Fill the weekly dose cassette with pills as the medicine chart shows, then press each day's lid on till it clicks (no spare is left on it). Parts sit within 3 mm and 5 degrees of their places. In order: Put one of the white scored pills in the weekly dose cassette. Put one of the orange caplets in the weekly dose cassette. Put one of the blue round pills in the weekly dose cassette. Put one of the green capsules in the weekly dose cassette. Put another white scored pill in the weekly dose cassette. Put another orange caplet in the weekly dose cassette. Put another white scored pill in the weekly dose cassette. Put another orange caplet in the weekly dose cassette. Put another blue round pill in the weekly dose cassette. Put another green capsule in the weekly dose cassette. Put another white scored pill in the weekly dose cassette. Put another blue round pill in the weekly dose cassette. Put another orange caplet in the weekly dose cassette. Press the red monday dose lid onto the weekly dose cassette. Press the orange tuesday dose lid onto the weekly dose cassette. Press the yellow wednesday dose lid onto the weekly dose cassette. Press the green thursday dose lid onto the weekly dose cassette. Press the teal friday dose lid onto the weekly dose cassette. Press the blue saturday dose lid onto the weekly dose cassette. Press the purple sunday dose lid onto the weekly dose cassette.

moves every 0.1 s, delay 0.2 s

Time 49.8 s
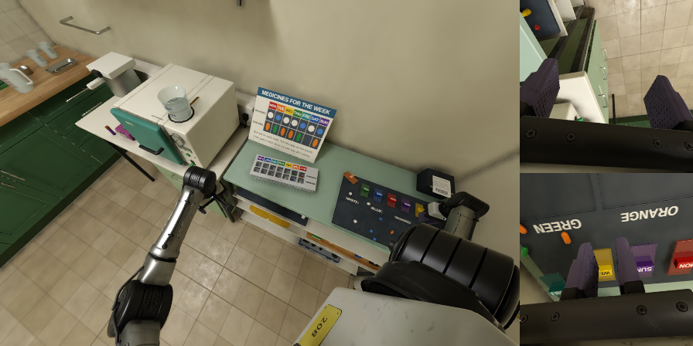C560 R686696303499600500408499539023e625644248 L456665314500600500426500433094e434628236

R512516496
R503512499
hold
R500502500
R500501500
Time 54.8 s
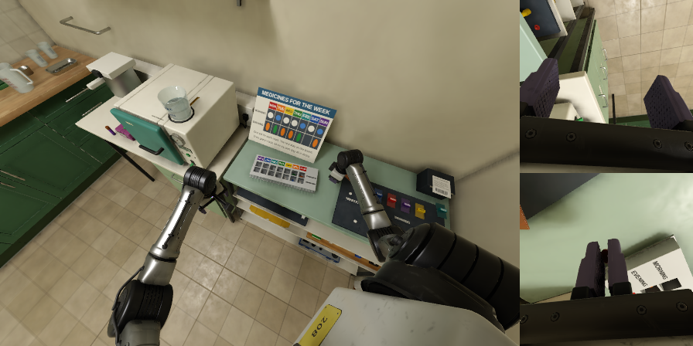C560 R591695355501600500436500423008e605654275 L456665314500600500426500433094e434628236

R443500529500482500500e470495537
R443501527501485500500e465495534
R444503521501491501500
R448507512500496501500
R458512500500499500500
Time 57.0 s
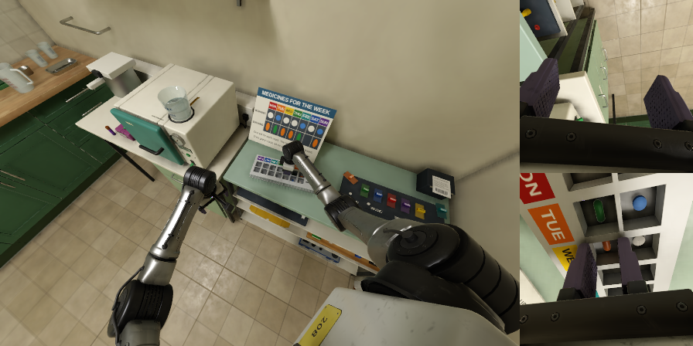C560 R538703372500600500471500404026e575653299 L456666314500600500426500433094e434628236

R527482490
R542488484500498500500
R553494479500497500500e542502474
R560498476500497500500e544500470
R561500476499497500500
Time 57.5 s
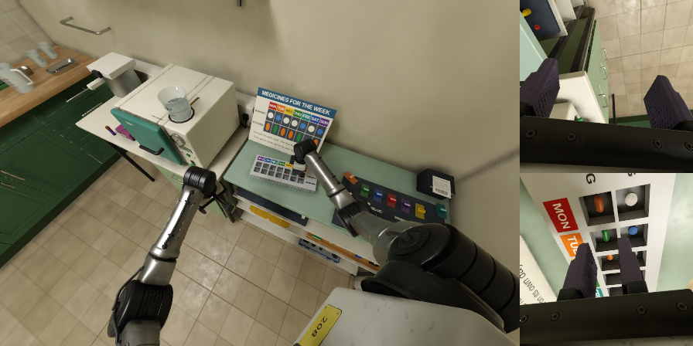C560 R552696366500600500473500404026e585654294 L456665314500600500426500433094e434628236

R561501476499497500500
R561500477500497500500
R561500476500497500500e537489468
R561500476500497500500e533488468
R559502476500497499500
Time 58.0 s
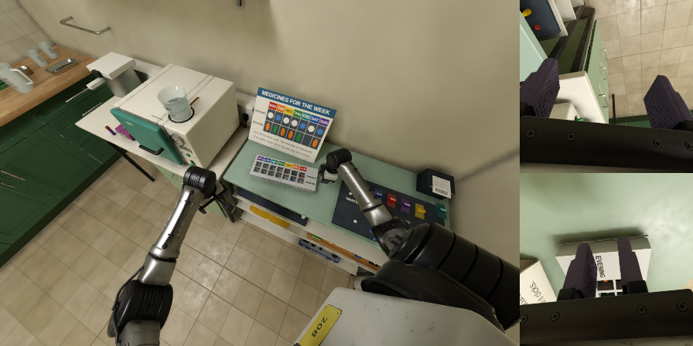C560 R585695353500600500478500402026e609651277 L456665314500600500426500433094e434628236

R557503478500498499500
R546509482
R534515487
R518517492
R506514497
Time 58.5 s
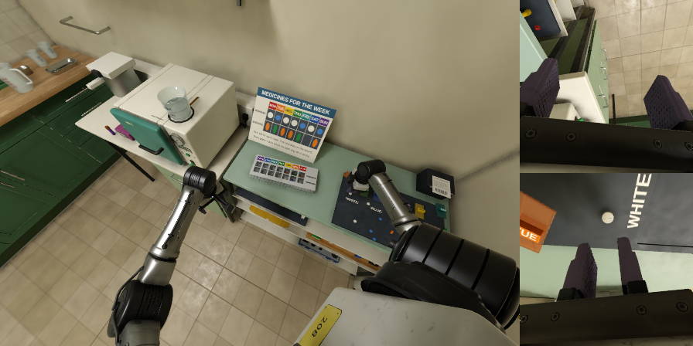C560 R614698342500600500482500402026e624644262 L456665314500600500426500433094e434628236

R500509500500499500500
hold
hold
hold
R500502500
R501505500
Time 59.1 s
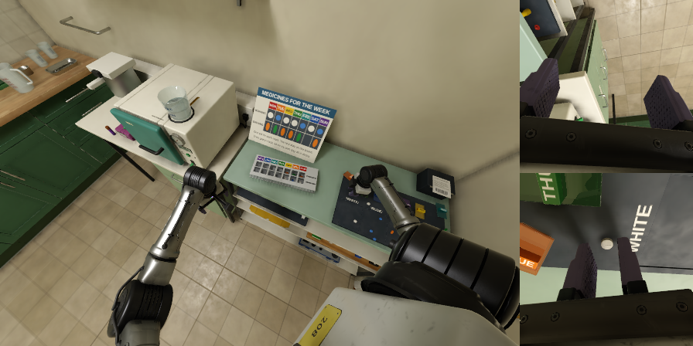C560 R617703340500600500483500402026e625643260 L456665314500600500426500433094e434628236

R500509499
R500512499
R500511499
R500507500
hold
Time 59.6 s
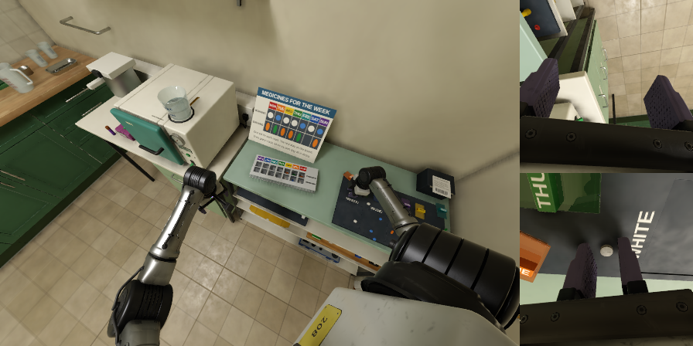C560 R617707340500600500483500402026e624644260 L456665314500600500426500433094e434628236

hold
hold
R500500500500500500482
hold
hold
hold
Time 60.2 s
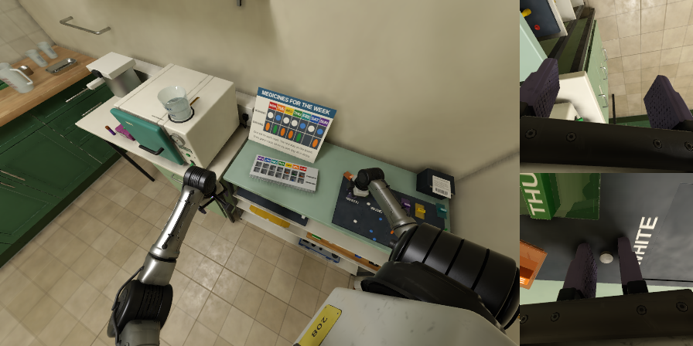C560 R617708340500600500483500402026e623644261 L456665314500600500426500433094e434628236

hold
hold
R500497500500500500495
R500492500e499501499
R497485501
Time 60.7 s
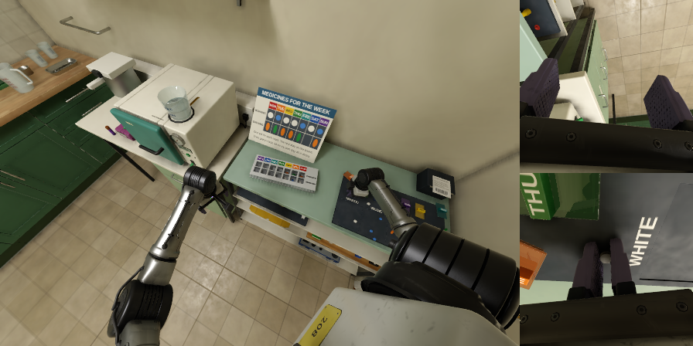C560 R617708340500600500483500402013e623644261 L456665314500600500426500433094e434628236

R490477502
R478475504
R462479507
R449487509
R442493510
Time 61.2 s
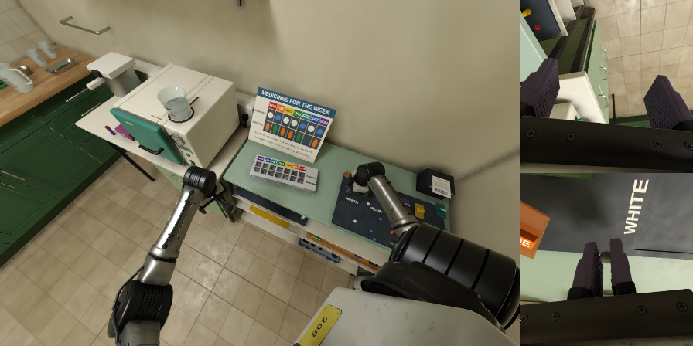C560 R611698341500600500483500402013e624644261 L457665314500600500426500433094e434628236

R440497510e472516519
R439499510e468517520
R439500510e467515521
R440500511e465513522
R440500510
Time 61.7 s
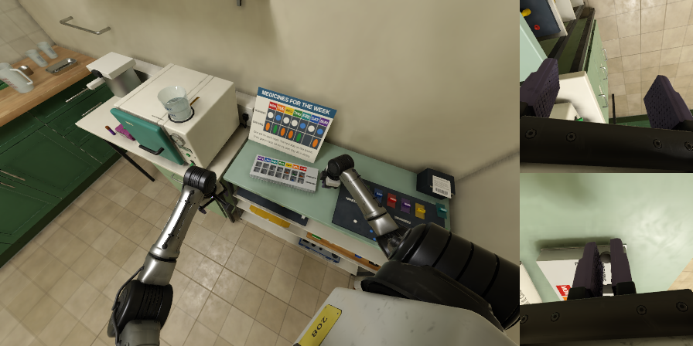C560 R579695347500600500483500402013e612651270 L456665314500600500426500433094e434628236

R439500510
R440501512
R441502514
R447503516
R455506519
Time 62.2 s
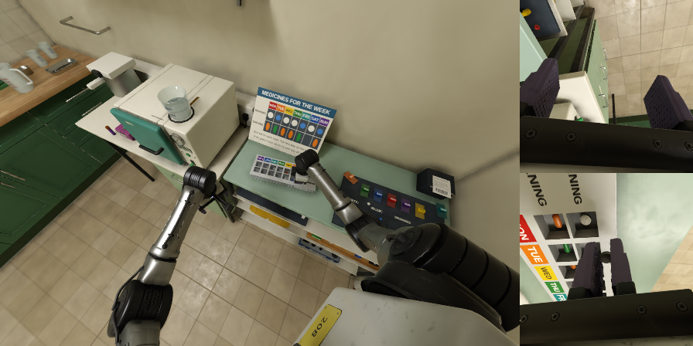C560 R546696353500600500483500402013e591657283 L456665314500600500426500433094e434628236

R468509521
R479513523e472495517
R488515518e480495512
R495513509
R500509503
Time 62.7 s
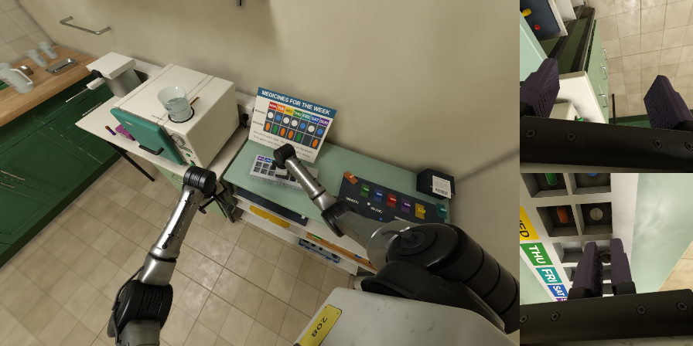C560 R527701364500600500483500401013e572656295 L456665314500600500426500433094e434628236

hold
hold
R500500500
hold
R500500500500501500510
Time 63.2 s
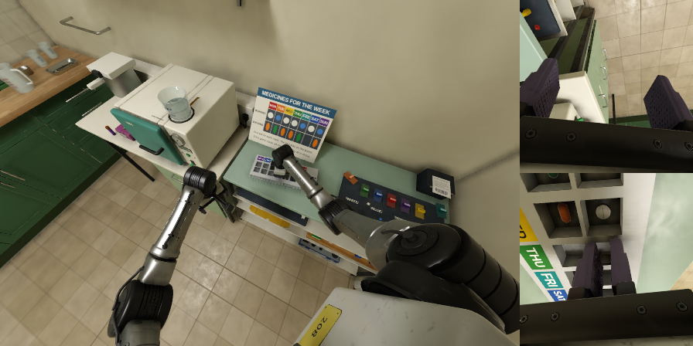C559 R524698366500600500485500401013e569649297 L455659313500600500427500432094e435622234

R500500500
R500500500500500500500
hold
hold
hold
R500497500
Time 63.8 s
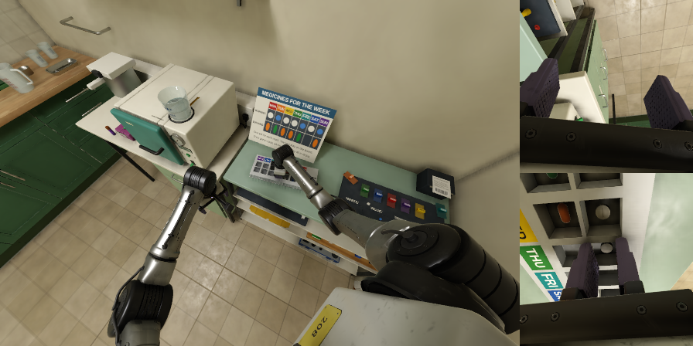C559 R524698366500600500484500401023e569649297 L456659313500600500427500432094e435622234

R500491500
R507484497
R520481492
R535484485500501500500
R548492479500503500500
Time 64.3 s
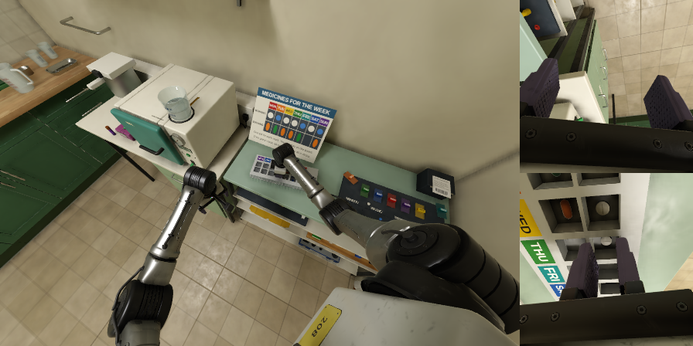C559 R525694365500600500484500401023e571649297 L455659313500600500427500432094e435622234

R557497476500507500500
R560500475499511500500e539504465
R559500475499514500500e533503463
R558501474500517500500e530500462
R559501474500518499500e528498461
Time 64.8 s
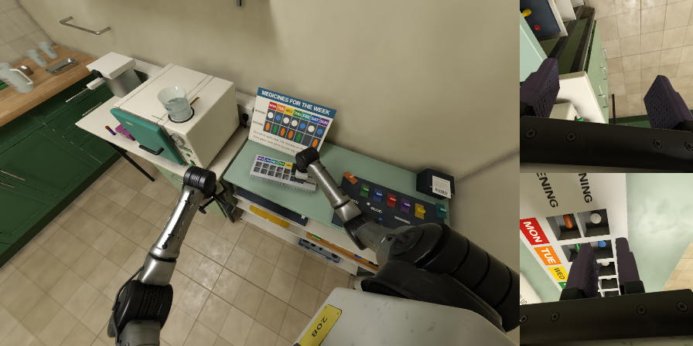C560 R553695354500600500473500404023e591657282 L456666314500600500426500433094e434628236

R559501474499518499500e524497463
R559500475499518500500e521495463
R559500475500518500500e519494464
R559500475500518499500e517493466
R559501474500518499500e514493468
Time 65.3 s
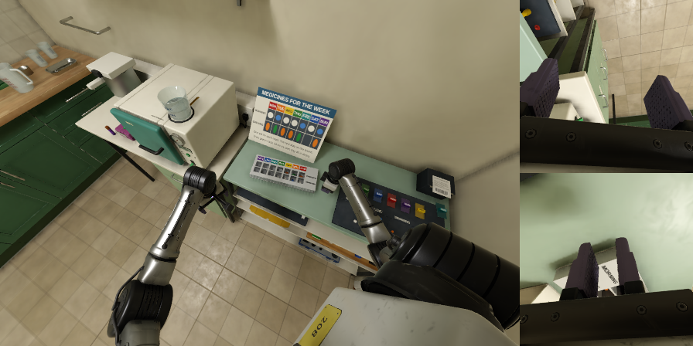C560 R585695340500600500443500418023e606656262 L456665314500600500426500433094e434627236

R558500475500518500500e512492471
R559500475500518500500e511492474
R559500475500518500500
R559501474500518499500
R558500475500518499500
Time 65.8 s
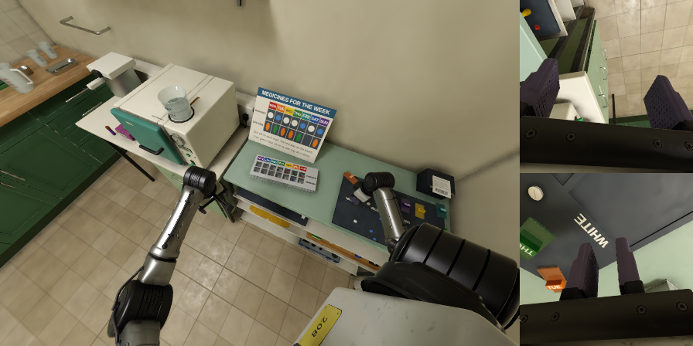C560 R617695326500600500419500442023e613652245 L456665314500600500426500433094e434628236

R558500475500518500500
R559500475500518500500
R559500475500518500500e510492495
R559500475500518499500e511492499
R558500475499517499500e513490502
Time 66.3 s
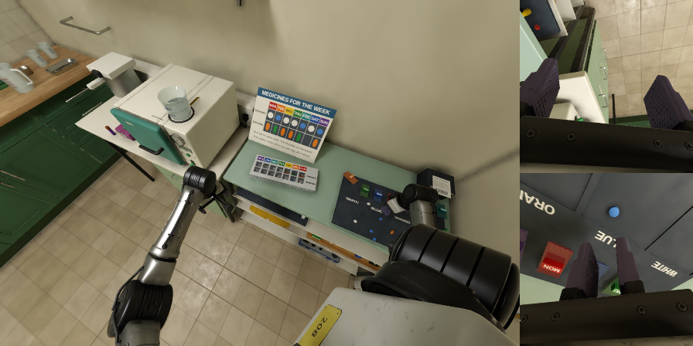C560 R649695312500600500404500473023e619646236 L456665314500600500426500433094e434628236

R559499474499516499500
R559499475500513499500
R558500475500509500500
R558501476500505500500
R551505479
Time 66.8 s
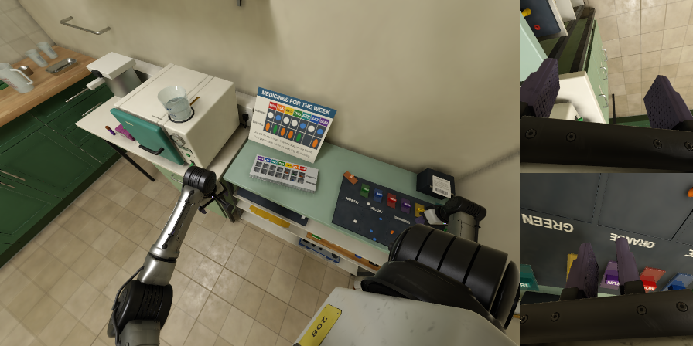C560 R681695298500600500400500503023e627640238 L456665314500600500426500433094e434628236

R540512484
R525516490
R511516496
R503512499
R500506500
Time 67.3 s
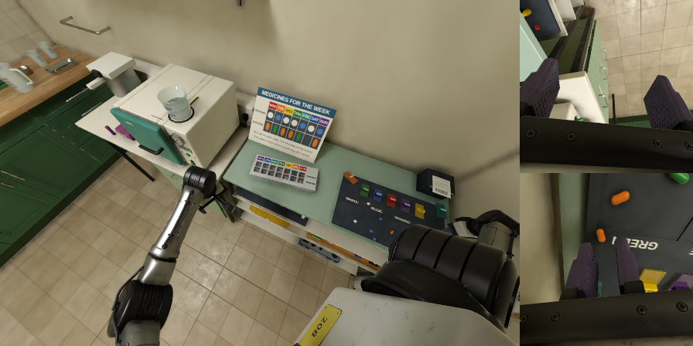C560 R705700288499600500400499508023e638630248 L456665314500600500426500433094e434628236

R500501501
hold
hold
R500503500
R500505501
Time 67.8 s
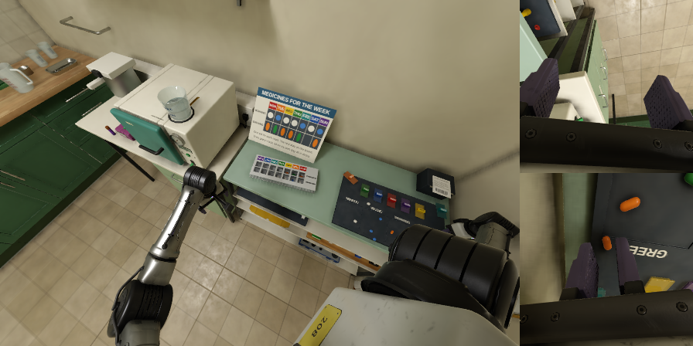C560 R706703288500600500400500508023e638630251 L456665314500600500426500433094e434628236

R500509501
R500512501
R500511500
R500506501
R500503500
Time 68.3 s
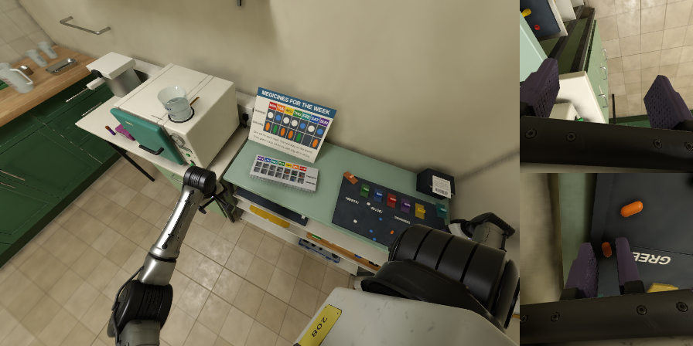C560 R706707288500600500400500508023e638630254 L456665314500600500426500433094e434628236

hold
hold
hold
R500500500500500500477
hold
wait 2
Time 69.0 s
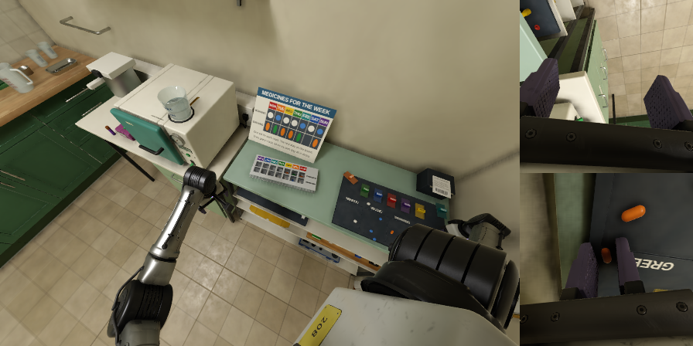C560 R706708288500600500400500507023e638630256 L456665314500600500426500433094e434628236

hold
hold
R500497500
R500493500
R497485501
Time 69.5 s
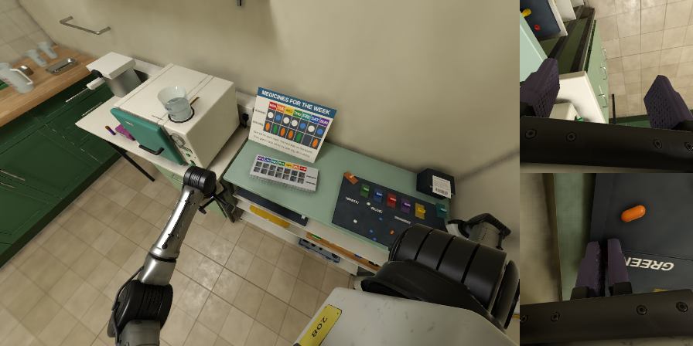C560 R706708288500600500400500507008e638630256 L456665314500600500426500433094e434628236

R492476505
R480475512500499500500
R464479522500498500500e484516478
R451487529500496501500
R446494533500493501500
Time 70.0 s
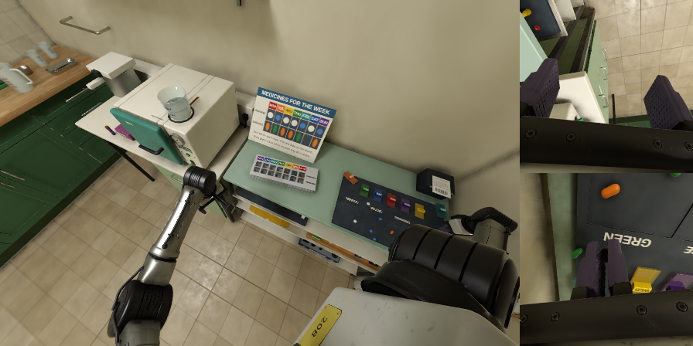C560 R700698292501600499400501506008e636632246 L457665314500600500426500433094e434628236

R446498533500489501500
R445500534500486501500
R444501534500484501500
R444501534500484500500
R444500534501484501500e486513511
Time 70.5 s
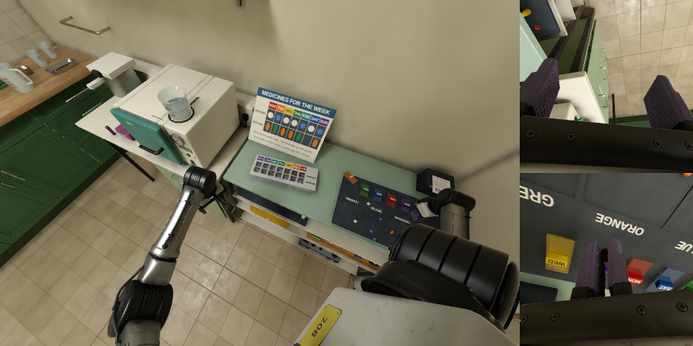C560 R671695309501600499401500488008e627641242 L456666314500600500426500433094e434628236

R445500534501484501500
R445500534500484501500
R445500534500484500500
R446500534500484500500
R446501533500484500500
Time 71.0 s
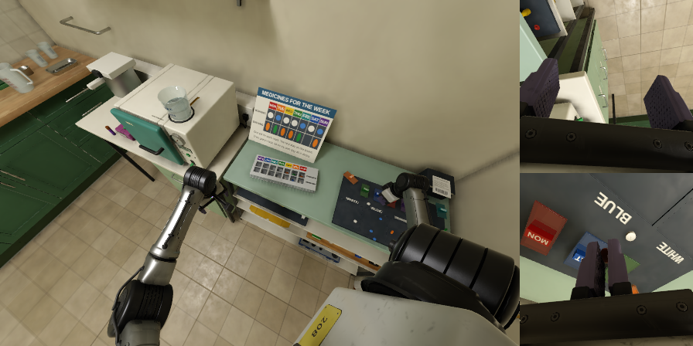C560 R641695328500600500409500459008e621647248 L456666314500600500426500433094e434628236

R446500534500484501500e487508529
R445500533500484501500e485508532
R445499533500484500500e484505534
R446500533500484500500e484503535
R446500534500484501500e482502537
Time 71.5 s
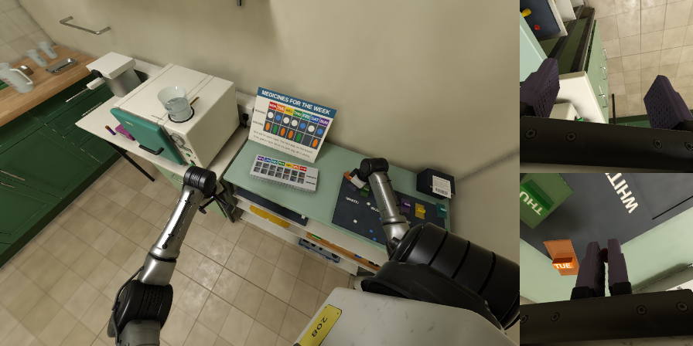C560 R612695346500600500425500434008e615651262 L456665314500600500426500433094e434628236

R446500533500485501500e479502537
R445499532500485500500e476500537
R445500530501484500500e474499537
R444500529501484500500e471498535
R442500527500485500500e467497534
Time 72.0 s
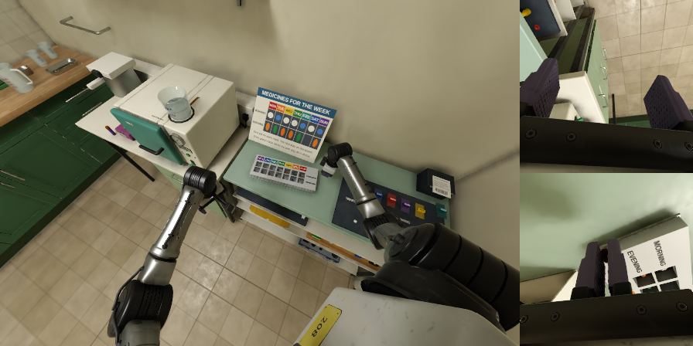C560 R582695364501600500448500415008e604652283 L456665314500600500426500433094e434628236

R441499524500487501500
R440500520500490501500
R440502514500494500500
R442505508500497500500
R449510499
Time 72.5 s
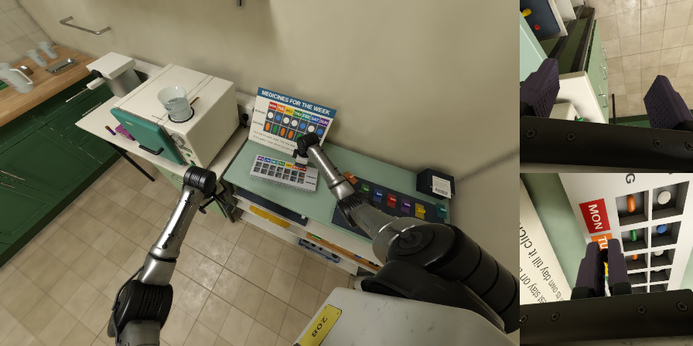C560 R550696377500600500470500405008e585650301 L456665314500600500426500433094e434628236

R461515491
R476516489
R489514493
R496509498
hold
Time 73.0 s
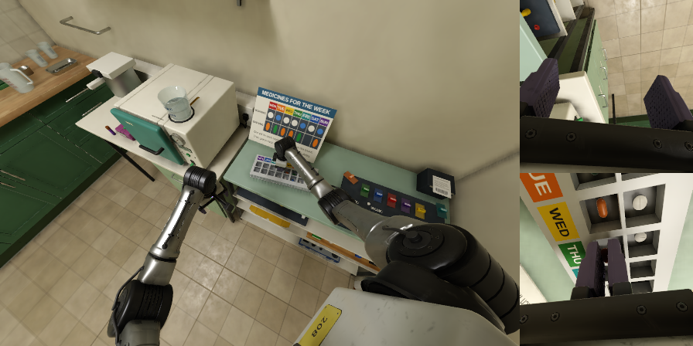C560 R529702375500600500471500404008e569650304 L456665314500600500426500433094e434628236

hold
hold
R501500500501500500516
hold
R500500500500500500500
hold
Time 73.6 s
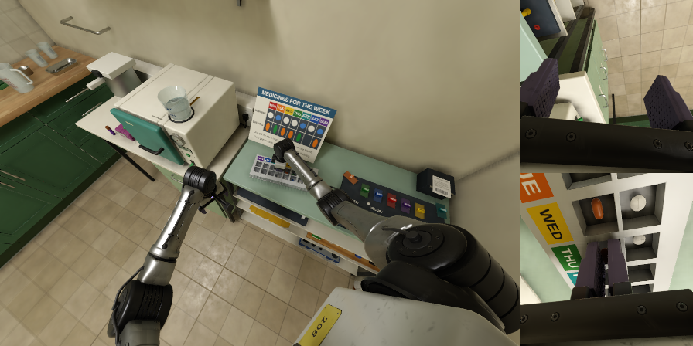C560 R529704375500600500471500404008e568651303 L456665314500600500426500433094e434628236

hold
hold
R500497500
R501491500
R506485496
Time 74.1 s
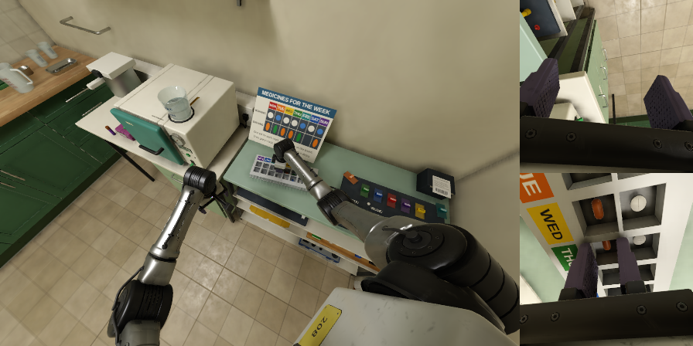C560 R529704375500600500471500404024e568651303 L456665314500600500426500433094e434628236

R515482488
R526485477e527510478
R537491466e536512468
R544497460499499500500e544510462
R548500459499498500500e546506460
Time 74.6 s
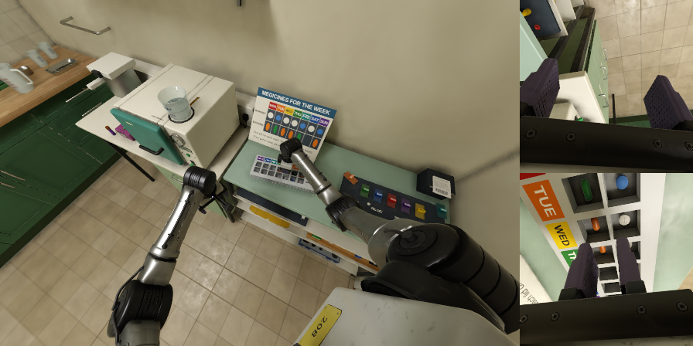C560 R537696368500600501471501404024e576653299 L456665314500600500426500433094e434628236

R548500459500498500500
R547500458500498500500
R547501458499498500500
R547501459499498500500e538491454
R547501459500498500500e536488452
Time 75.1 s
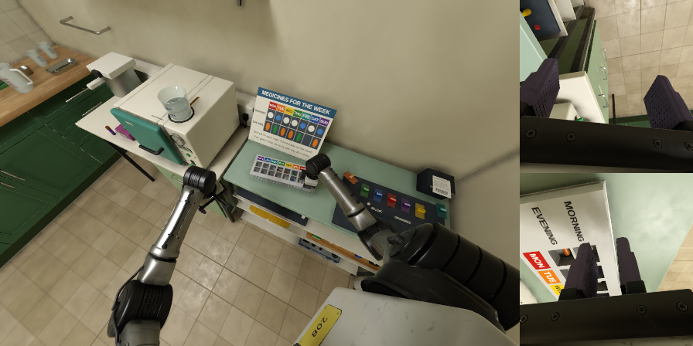C560 R562695345500600501474501403024e600655276 L456665314500600500426500433094e434628236

R547501458500498500500e534484451
R548500458500498499500e532480452
R547500459499498500500e528477452
R547501459499498500500e525474452
R547501459500498500500e522472452
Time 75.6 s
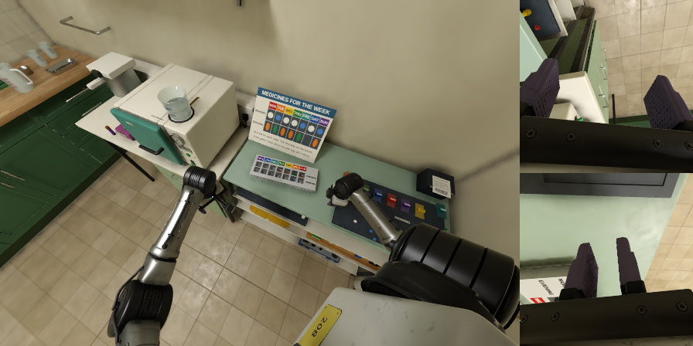C560 R588695323500600501478501402024e620648250 L456665314500600500426500433094e434628236

R547500459500498500500e518470453
R547500458500498500500e515468455
R546501459e507472456
R546502460500499499500e487488454
R540506465e472504460
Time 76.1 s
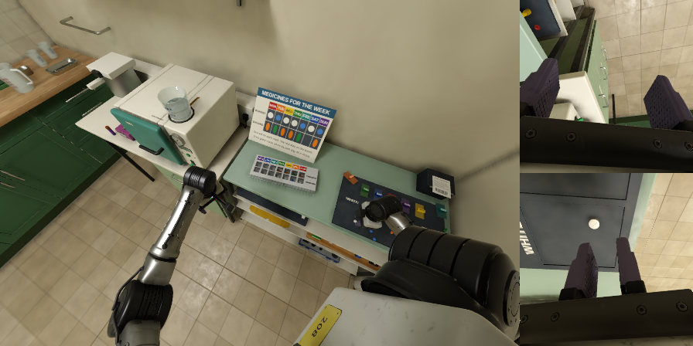C560 R613696300500600500482500402024e631632225 L456666314500600500426500433094e434628236

R529513473e472510473
R518517483e482508487
R508516493e492506497
R502512499e497504502
Re499502502
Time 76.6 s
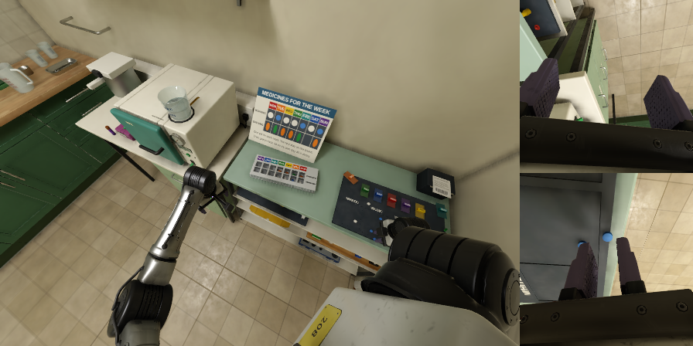C560 R630701285500600500482500402024e621631207 L456665314500600500426500433094e434628236

hold
hold
hold
R499503500
R499506500
R499509500
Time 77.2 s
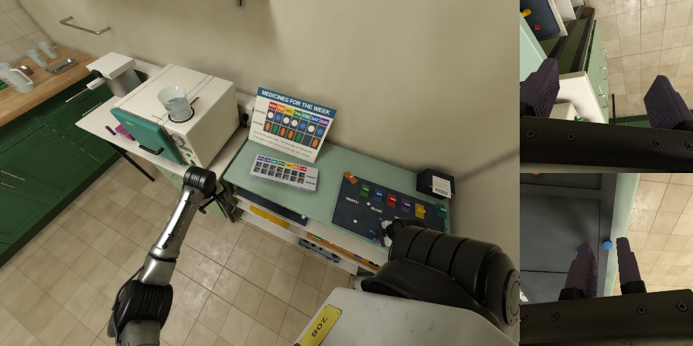C560 R630703285500600500482500402024e620632208 L456665314500600500426500433094e434628236

R500511500
R500510500
R500507500
hold
R500501500
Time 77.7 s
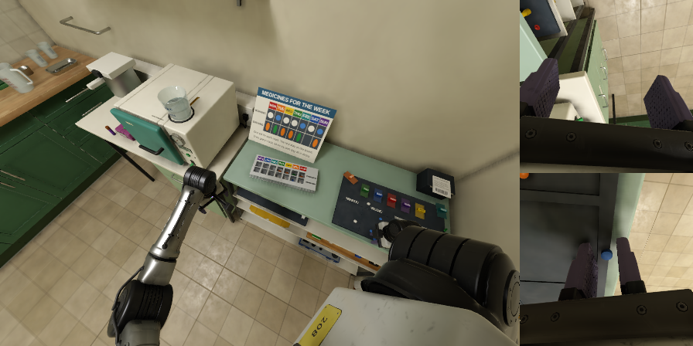C560 R629708285500600500482500402024e619634209 L456665314500600500426500433094e434628236

hold
hold
R500500500500500500483
hold
hold
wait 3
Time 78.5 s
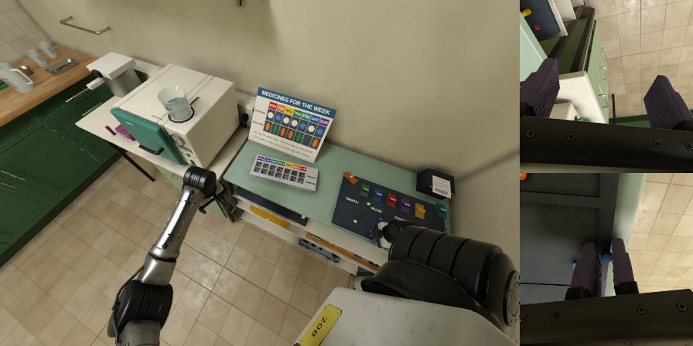C560 R629709285500600500482500402012e619634209 L456665314500600500426500433094e434628236

R500496500500500500495
R500490500
R496482503
R488475508e502499500
R474474518e499506508
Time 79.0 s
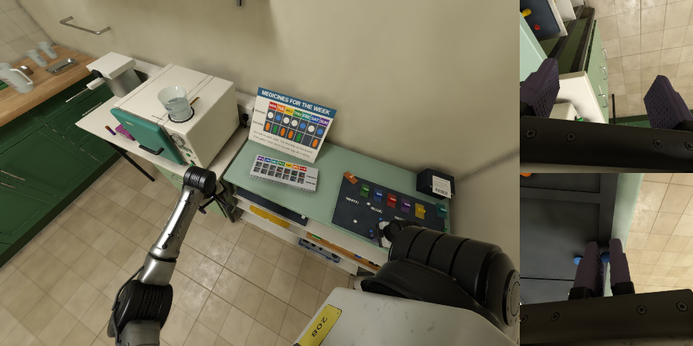C560 R629706285500600500482500402011e620633209 L456665314500600500426500433094e434628236

R459481528e496516519
R450489534e492524529
R446496536e488529535
R445499537e484530540
R446499537e480529542
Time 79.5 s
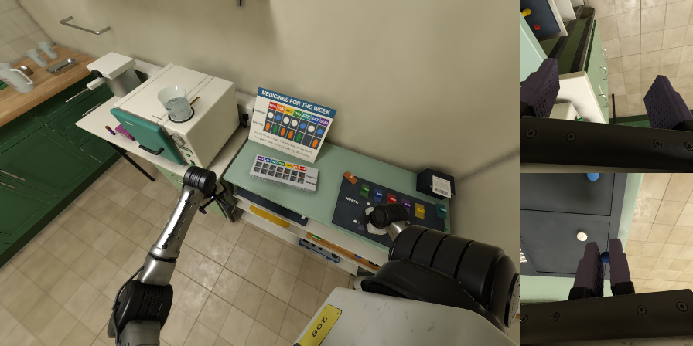C560 R610696298501600500482500402011e619639215 L456665314500600500426500433094e434628236

R446499537e477527544
R445500537e474525545
R446500537e471523546
R446500537e468520546
R446500536e465516546
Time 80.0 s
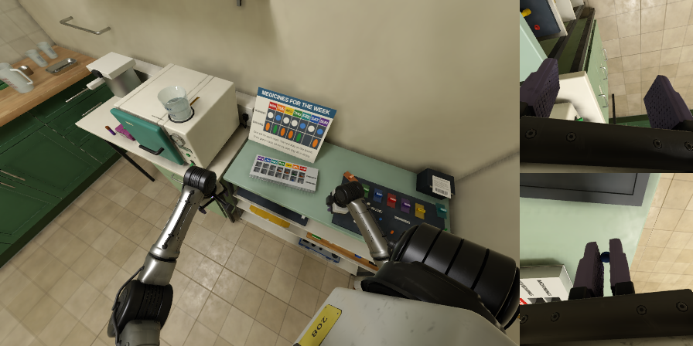C560 R580695319501600500482500402011e607654239 L456665314500600500426500433094e434628236

R445500537e462512545
R445500537e461508544
R445500537e459505544
R446500537e458501542
R446500538e457497541
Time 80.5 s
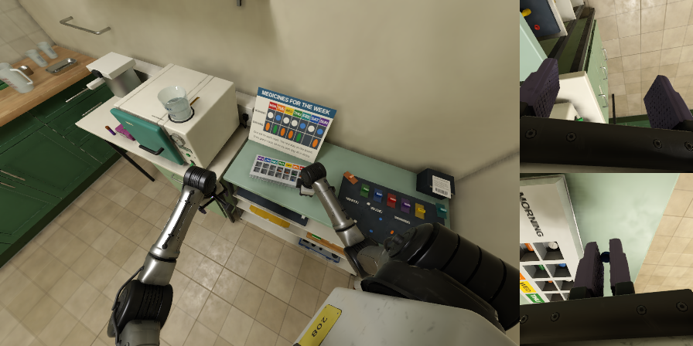C560 R551696339501600500482500402011e588662264 L456665314500600500426500433094e434628236

R448502539e457492541
R451504539e458488540
R460509537e463486536
R472514533
R484516524
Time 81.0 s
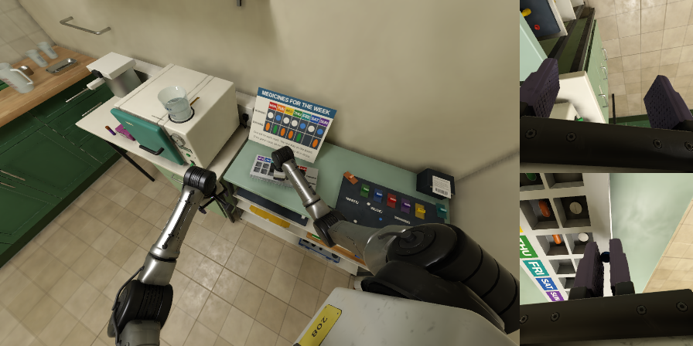C560 R523697360501600500482500402011e565659287 L456666314500600500426500433094e434628236

R493515512
R499511503
hold
hold
R500500500
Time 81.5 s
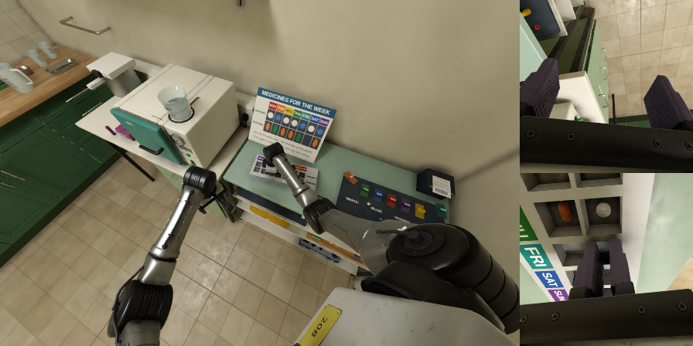C560 R517704369500600500482500402011e556654297 L456666314500600500426500433094e434628236

hold
R500500500500500500510
R500500500500500500509
hold
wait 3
R500497500
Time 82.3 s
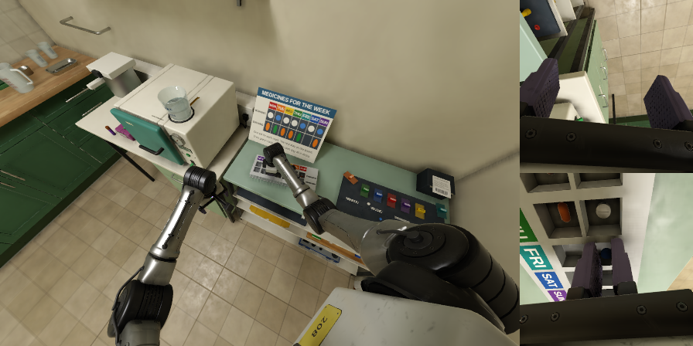C560 R517704369500600500482500402019e556654297 L456665314500600500426500433094e434628236

R501490500
R509484496
R521481489
R537485480
R550492473500501500500
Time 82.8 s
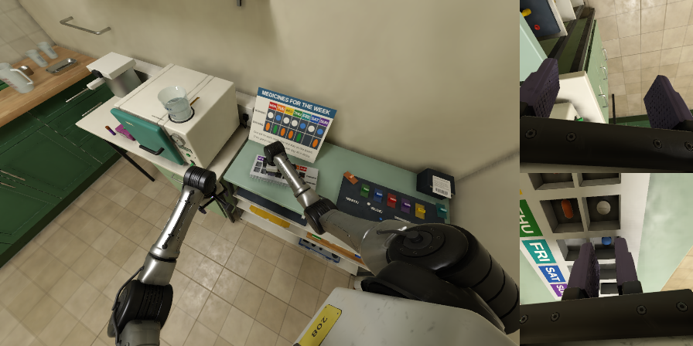C560 R518700368500600500482500402020e557655296 L456665314500600500426500433094e434628236

R557498469499503500500e542512465
R560500468499505500500e541509462
R560500468500506500500e540506460
R559500468500506500500
R559501468499506500500
